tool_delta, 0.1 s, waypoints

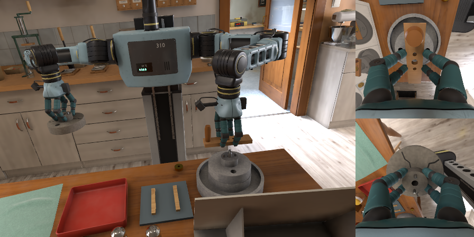R -450 324 767, 0 100 0, 18 0 98, 26, tips 19 -20 130, 19 22 131, -19 25 130, -19 -24 131. L 120 352 577, -1 100 0, -6 0 100, 28, tips 19 22 130, 19 -22 130, -19 -22 131, -19 22 130. Base. Camera 1288, -3 43 90, 100 7 0

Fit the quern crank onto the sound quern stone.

R500500497500500500486t499523490i503460478m504459475r504543473 L492499503500499500485t500487496i500522492m500523491r500478492 B500499499
